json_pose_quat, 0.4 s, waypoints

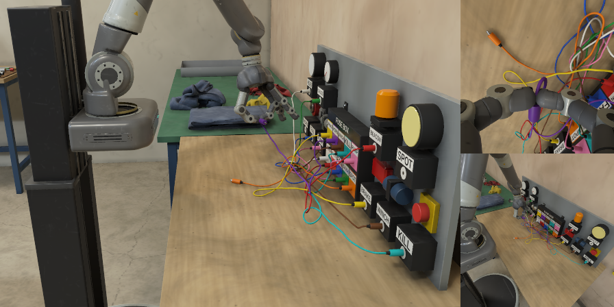R 478 169 194, 13 -14 -98, 94 34 8, 0, tips 0 -14 157, 30 95 176, 0 9 159, -30 108 170. Base. Camera 292 -1254 573, 6 95 -32, 100 -7 -1
{"arm": {"position": [0.478, 0.169, 0.194], "rotation": [0.095, 0.576, 0.812, -0.021], "gripper": 0.000, "thumb": [0.000, -0.014, 0.157], "index": [0.030, 0.095, 0.176], "middle": [0.000, 0.009, 0.159], "ring": [-0.030, 0.108, 0.170]}, "base": [0.000, 0.000, 0.000]}

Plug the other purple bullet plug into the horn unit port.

{"arm": {"position": [0.491, 0.265, 0.190], "rotation": [0.101, 0.428, 0.898, 0.003], "thumb": [0.000, -0.005, 0.153], "index": [0.030, 0.094, 0.176], "middle": [0.000, -0.006, 0.150], "ring": [-0.030, 0.109, 0.170]}}
